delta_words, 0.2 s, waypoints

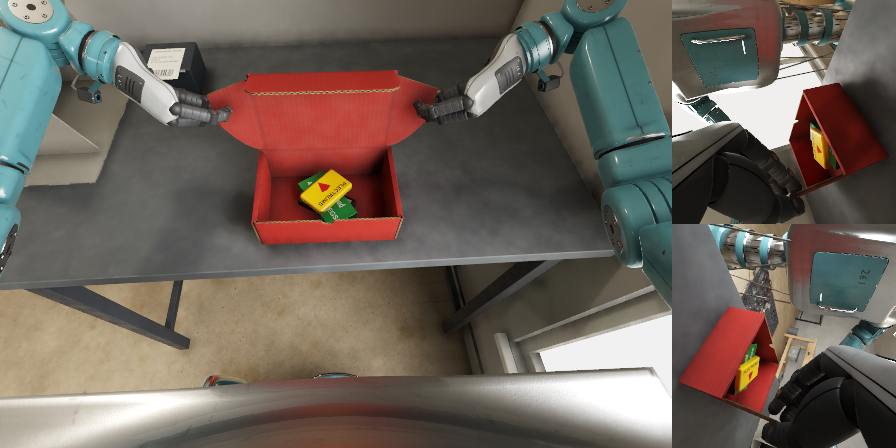R 147 350 426, -72 57 39, -47 0 -88, 8, tips 15 35 124, 21 57 125, 4 58 125. L -188 349 413, 69 57 44, -54 0 84, 4, tips 15 -37 125, 21 -54 126, 4 -60 125. Base. Camera 1370, 0 86 50, 100 0 0

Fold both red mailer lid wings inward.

R right 0 close 4t500499500i500495500m500501500 L right 0 close 4t502481492i499514493m500508496 B500500500
